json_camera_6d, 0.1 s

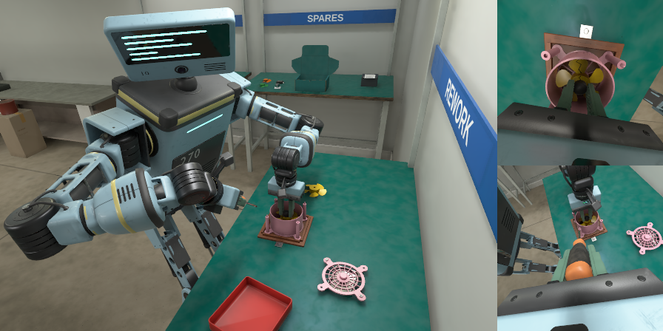R -35 92 855, 42 26 87, 86 20 -47, 30. L 128 159 1103, 6 87 49, -89 -17 42, 23. Base. Camera 751, -6 -87 -49
{"right": {"position": [-0.035, 0.092, 0.855], "rotation": [0.293, -0.946, 0.138, 0.860, 0.198, -0.470], "gripper": 0.030}, "left": {"position": [0.128, 0.159, 1.103], "rotation": [-0.451, 0.463, -0.763, -0.890, -0.174, 0.421], "gripper": 0.023}, "base": [0.000, 0.000, 0.000]}

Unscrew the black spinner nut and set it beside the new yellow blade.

{"right": {"position": [-0.034, 0.092, 0.855], "rotation": [0.294, -0.946, 0.137, 0.860, 0.199, -0.469], "gripper": 0.000}, "left": {"position": [0.128, 0.162, 1.105], "rotation": [0.054, 0.479, -0.876, -0.996, 0.085, -0.014], "gripper": 0.000}, "base": [0.000, 0.000, 0.000]}
